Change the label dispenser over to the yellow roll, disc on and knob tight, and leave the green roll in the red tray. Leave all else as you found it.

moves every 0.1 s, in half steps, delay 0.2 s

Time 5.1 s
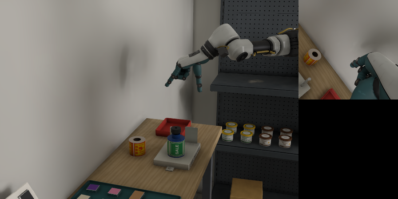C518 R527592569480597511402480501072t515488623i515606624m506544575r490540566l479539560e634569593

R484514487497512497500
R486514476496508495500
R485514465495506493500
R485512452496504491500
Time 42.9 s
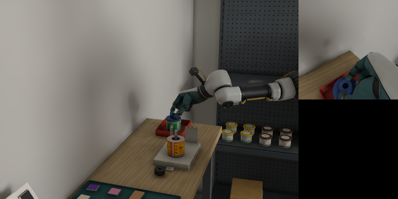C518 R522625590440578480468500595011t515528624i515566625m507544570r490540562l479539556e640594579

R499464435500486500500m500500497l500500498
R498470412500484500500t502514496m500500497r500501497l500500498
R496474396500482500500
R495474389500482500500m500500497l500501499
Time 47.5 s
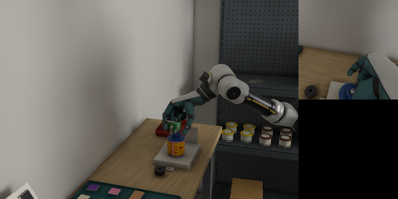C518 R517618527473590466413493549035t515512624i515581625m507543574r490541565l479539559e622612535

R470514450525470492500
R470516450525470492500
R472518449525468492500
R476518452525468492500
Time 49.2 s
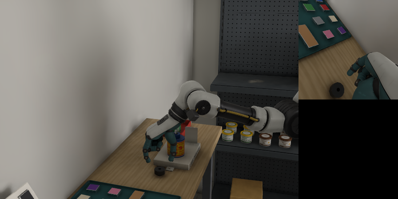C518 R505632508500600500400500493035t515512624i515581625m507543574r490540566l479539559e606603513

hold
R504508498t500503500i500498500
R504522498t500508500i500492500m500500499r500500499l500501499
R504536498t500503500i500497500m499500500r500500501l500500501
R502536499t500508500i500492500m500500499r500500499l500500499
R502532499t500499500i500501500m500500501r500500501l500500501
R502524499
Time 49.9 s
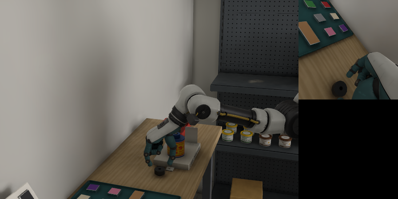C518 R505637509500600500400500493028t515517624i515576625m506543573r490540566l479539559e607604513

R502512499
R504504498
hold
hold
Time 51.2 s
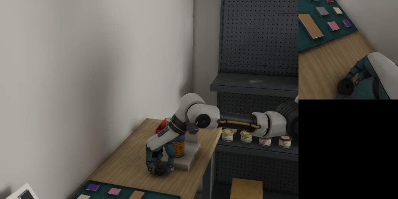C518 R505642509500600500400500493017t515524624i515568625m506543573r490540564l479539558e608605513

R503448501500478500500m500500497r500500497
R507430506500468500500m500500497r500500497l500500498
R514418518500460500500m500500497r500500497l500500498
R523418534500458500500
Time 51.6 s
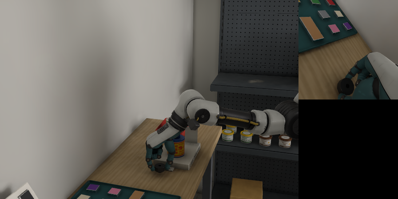C518 R505637509500600500401500484016t515525624i515568625m507543569r490540561l479540555e606604516

R531424550500456500500i502483495m500500497r500501497l500501498
R539432562500456500500
R541436567499456498500m500500497l500501498
R542436569499456498500m500501498r499501499
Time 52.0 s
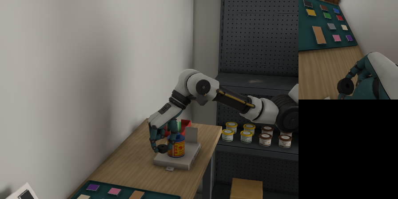C518 R510621518500600501411500454016t515525624i515568625m507543565r490541557l479541552e605602529

R540446566499456498500
R536464556498456501500
R527488539497462499500m500501499r500502499l500501500
R516508522499472498500
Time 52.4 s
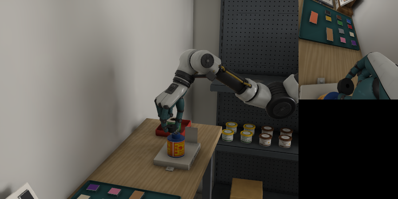C518 R517611530500600500428500431016t515525624i515568625m507544563r490542557l478541551e605596548

R507516506499484498500
R502510499500492500500
hold
hold
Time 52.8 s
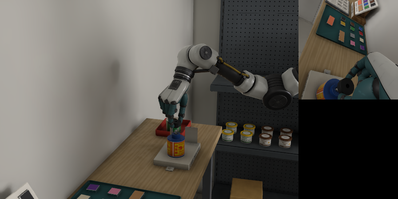C518 R519613533500600500438500421017t515525624i515568625m507545563r490543556l478542551e606594552

R504496498
hold
R504500498
R504502498
R504504498
R504506498
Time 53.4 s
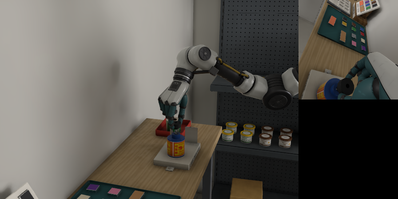C518 R519614533500600500439500421017t515525624i515568625m507545563r490543556l478542551e606595552

R504508498
R504510498
R504510498
R502510499
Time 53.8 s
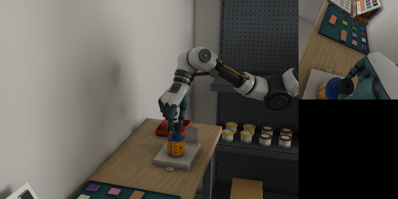C518 R519616533500600500439500421016t515525624i515568625m507545563r490543556l478542551e607595552

R502508499
R504496498
Rt501516496
R502496499
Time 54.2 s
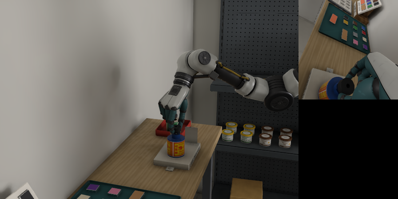C518 R520617533500600500439500421016t515525624i515568625m507545563r490543556l478542551e607596552

hold
hold
hold
R502496499500520500500
R502496499500544500500
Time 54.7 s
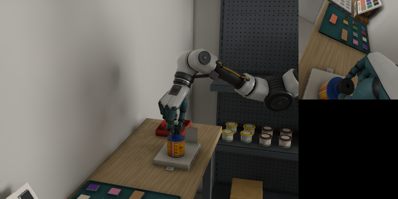C518 R519617533500600500439500421016t515525624i515568625m507545563r490543556l478542551e607596552

R502498499500574500500
R502498499502592499500
R502498499503604501500
R502498499503610501500
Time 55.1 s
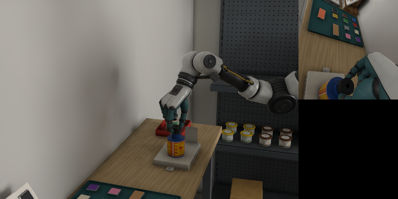C518 R519617533500600499416500445016t515525624i515568625m507545563r490543556l478542551e612601549

R502498499501610502500
R502498499500610500500
R503498501502610499500
R502498499502604499500
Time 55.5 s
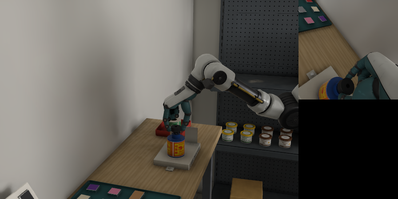C518 R519617533500600499401500513016t514525624i515568625m507545563r490543556l478542551e613608531

R502498499502570499500
R502498499502532499500
hold
R504498500
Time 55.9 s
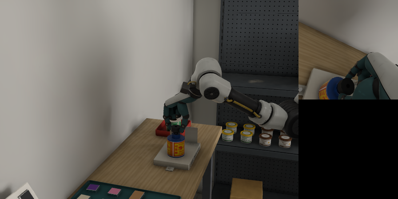C518 R519617533500600499424500565016t514525624i515568625m507545563r490543556l478542551e609606518

hold
R504498500500502500500t501508498i501492498
R504498498500506500500t499500500i500499500
R504498498500498500500t500498500i500502500
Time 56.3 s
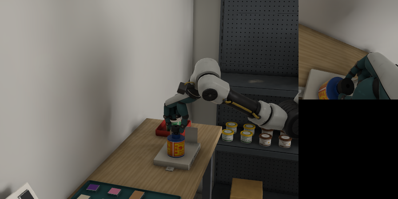C518 R519617533500600500425500566016t514525624i515568625m507545563r490543556l478542551e609606518

R502498499500478500500t500496500i500504500
R503498501500448500500t500490500i500510500m500499503r500499502l500499501
R503496501500418500500t501491500i500510500m500499506r500498505l501498505
R502496499501402502500i500506500r500499504l500499503
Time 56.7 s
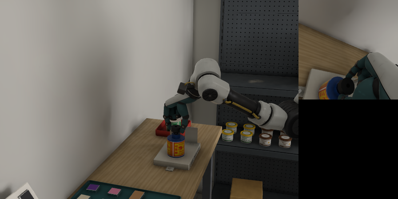C518 R519618533500600500420501560022t514522624i515572625m507545563r490543556l478542551e610607521

R501494497501402502500t501498500m500500506r500497504l501498504
R503494497498424501500m500500506r500498504l501498503
R503494497498458501500l501499503
Rr500500502
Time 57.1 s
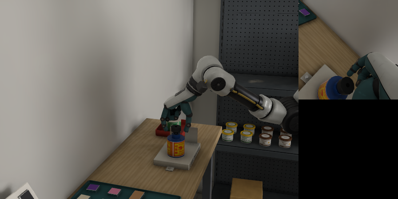C518 R519618533500600501400500504033t515514624i515580625m507544570r490540561l478539556e613607537

Rr500500502l500500502
hold
R504496498l500500501
R517496495r500501501
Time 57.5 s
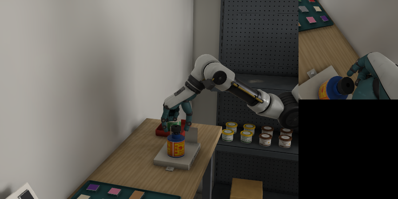C518 R519618533500600500400500492033t515514624i515580625m507544574r490540565l479539559e614606539

R530496494m500500501
R531496511500494500500
R522496532500488500500
R528498540500484500500i500495500
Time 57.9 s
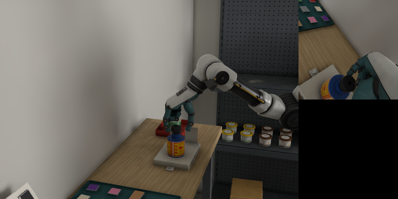C518 R523617532500600500400500492034t515514624i515582625m507544574r490540566l479539559e617608541

R541498531500484500500i500492500
R551498503500484500500i500489500
R548496474500484500500i502487500
R521496452499482498500i503489500
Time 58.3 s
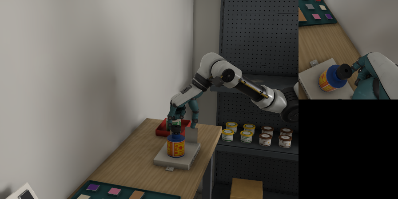C518 R528618539500600500401500483036t515514624i513587625m506544574r490540566l479539559e623605555

R489498446499480498500i503496500
R458500466499482498500i502501500
R448502494500482500500i501505501
R454502524500484500500i499509501
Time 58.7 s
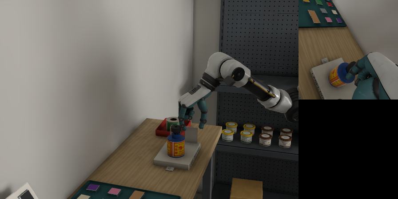C518 R531617532500600500404500472027t515514624i516570625m507544574r490540566l479539559e621607549

R470500547502484499500i498511501
R495500561503486501500i496510500
R520502554502486499500
R546500528500486500500i498495500
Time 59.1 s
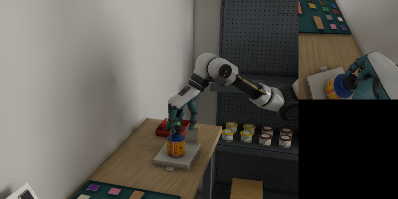C518 R523617537500600500408500460036t515514624i516586625m507544574r490540566l479539559e617602555

R554496499500484500500i500491500
R540496466500482500500i502490501
R512496445500480500500i503491500
R479498448500482500500
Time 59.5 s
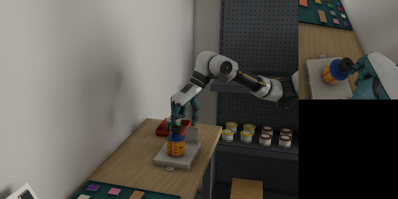C518 R531618541500600500412500452032t515514624i513578625m507544574r490540566l479539559e624599565

R456500468499482498500i501503501
R448500500499484498500i500507501
R453500528500484500500i498511501
R471500551503486501500i498511501
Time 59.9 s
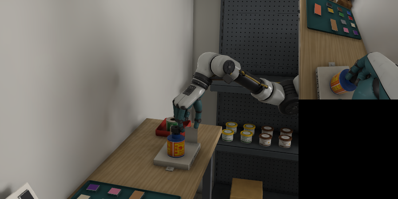C518 R526618532501600499419500441028t515514624i518571625m507544574r490540566l479539559e616601556

R496500558503484501500i498502500
R525498546501484502500i498496500
R546496527500484500500i498491500
R548496491500484500500i500487500
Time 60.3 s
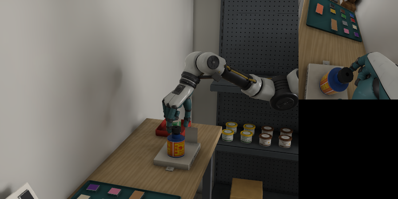C518 R523618542500600500425500433038t515514624i514590625m507544574r490540566l479539559e615596563

R539496458499482498500i503486500
R510500442499480498500i502493500
R479500448502482499500i501501500
R454500473500482500500i501505501
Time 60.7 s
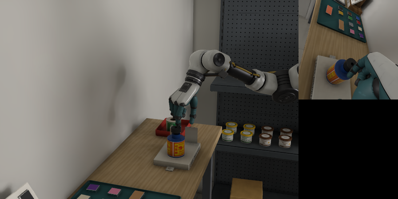C518 R530618539500600500432500426029t515514624i515572625m507544574r490540566l479539559e618596565

R446500501500482500500i499511501
R451500533500484500500i498514502
R466502553503486501500i497509500
R500502556502486499500i497499500
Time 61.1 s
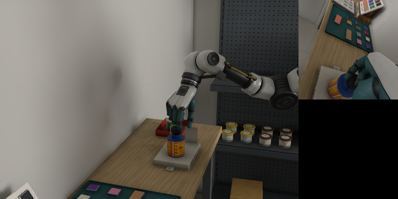C518 R522618536500600499442499418034t515514624i517584626m507544574r490540566l479539559e608594556

R529498544501484502500i498494500
R547494515501484502500i499490500
R551494483500482500500i502487500
R538496452499480498500i503489500
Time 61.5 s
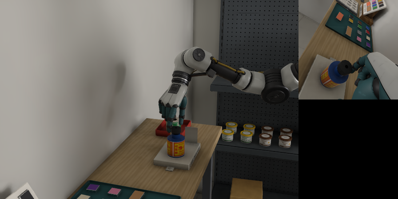C518 R522619546499600500449500414036t515514624i512586625m507544574r490540566l479539559e610591563

R511498439502480499500
R502500443502480499500i501505501
R507502454500482500500i500508501
R499502466499484498500i500506500
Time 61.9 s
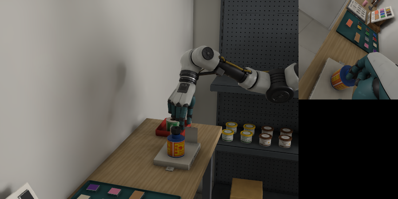C518 R528618537500600500460500408029t515514624i515574625m507544574r490540566l479539559e610594559

R482498473500484500500
R460492486
R452492500
R464492506
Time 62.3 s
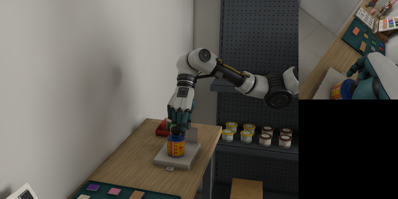C518 R525619532500600500469500405032t515514624i515579625m507544574r490540566l479539559e604593552

R484494504500500500500
R501496502
hold
hold
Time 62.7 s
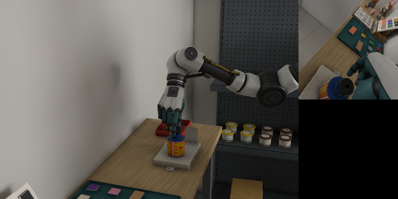C518 R519618533500600500469500405032t515514624i515579625m507544574r490540566l479539559e600590549

Rt500513500i500489500
hold
Rt500512500i500489500
Rt500510500i500489500
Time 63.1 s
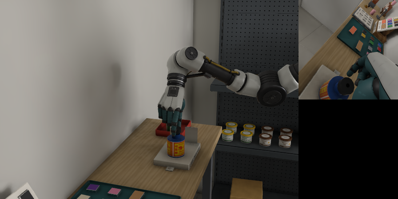C518 R519618533500600500469500405023t515521624i515574625m507544574r490540566l479539559e600590549

Rt501510497i501490497m500500499r500500499l500500499
Rt502523492i503477492m500500497r500500497l501500498
Rt504534485i506467485l501500497
Ri506468486m500500497r500500497
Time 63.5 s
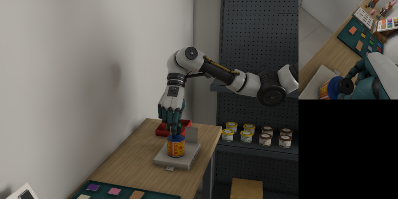C518 R519618533500600500469500405016t515526625i515569625m507544574r490540565l478539559e600590549

R502494499500512500500t504535485i507466485m500500497r500500497l501500497
R501494497500536500500m500500497r500500497
R502494499500556500500m500500497r500500497l500501498
R502496499501564502500i506466485m500500497r500500497l500500498
